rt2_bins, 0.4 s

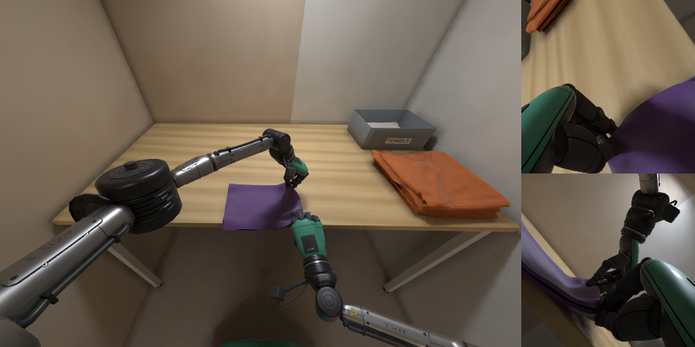R 447 -114 40, 81 -10 -58, 58 26 77, 0, tips 16 40 125, 22 54 127, 4 55 125, -13 47 122, -27 49 110. L 594 -109 49, 12 19 -98, -22 96 16, 1, tips 15 -38 124, 21 -55 127, 2 -53 128, -13 -47 122, -27 -49 110. Base. Head 0 34. Camera 142 0 505, 75 0 -66, 0 -100 0

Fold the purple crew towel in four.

0 128 137 144 84 121 133 255 128 128 128 128 128 128 128 128 128 128 128 128 128 128 128 128 139 147 119 127 126 255 128 128 128 128 128 128 128 128 128 128 128 128 128 128 128 128 128 128 128 128
